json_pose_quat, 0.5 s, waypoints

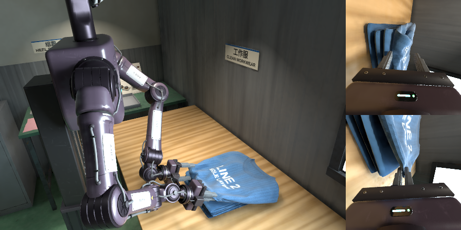R 428 -177 110, 87 14 -47, 46 7 88, 6. L 389 8 100, 94 15 -31, 31 5 95, 60. Base. Camera 146 -860 842, 18 88 -44, 97 -23 -6
{"right": {"position": [0.428, -0.177, 0.110], "rotation": [0.336, 0.556, 0.652, 0.392], "gripper": 0.006}, "left": {"position": [0.389, 0.008, 0.100], "rotation": [0.383, 0.525, 0.617, 0.444], "gripper": 0.060}, "base": [0.000, 0.000, 0.000]}

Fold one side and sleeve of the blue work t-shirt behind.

{"right": {"position": [0.428, -0.177, 0.111], "rotation": [0.336, 0.556, 0.651, 0.393], "gripper": 0.000}, "left": {"position": [0.396, 0.009, 0.099], "rotation": [0.383, 0.524, 0.617, 0.444]}}
